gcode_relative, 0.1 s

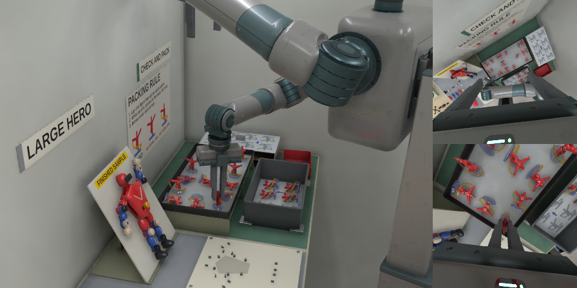R 473 46 115, 0 0 -100, -67 -75 0, 13. L 629 -90 585, 0 0 -100, 0 -100 0, 128. Base. Camera -278 1175 907, 51 -75 -41, -82 -57 2

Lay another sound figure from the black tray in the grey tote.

T1 G91 G1 X1.2 Y-0.5 Z8.3 A1.5 B-0.7 C7.8 S10.2
